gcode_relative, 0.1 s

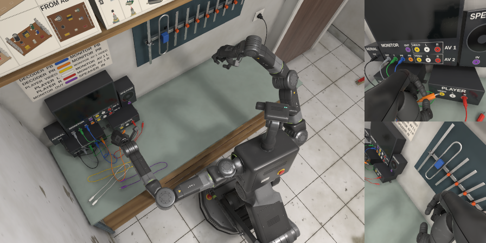R 501 58 527, 0 0 -100, 87 50 0, 8, tips 18 31 106, 18 64 108, 7 43 74, -10 40 66, -22 39 60. L 543 606 136, 40 -31 -86, -75 -66 -11, 1, tips 18 -34 106, 19 -55 109, 6 -45 63, -10 -43 56, -22 -42 51. Base. Camera -143 668 1604, 37 -25 -89, -45 -89 6

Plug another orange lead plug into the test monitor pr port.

T1 G91 G1 X0.0 Y0.0 Z0.0 A0.0 B0.0 C0.0 S8.4
T2 G91 G1 X11.2 Y15.1 Z4.2 A0.5 B-0.8 C6.6 S0.0
